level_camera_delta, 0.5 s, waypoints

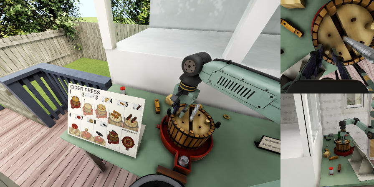R 188 390 327, 0 100 0, 59 0 -81, 26. Base. Head 22 40. Camera 1349, 0 64 77, 100 0 0

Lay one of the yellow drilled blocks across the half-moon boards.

R484447509500507500500 B500500500 E499500
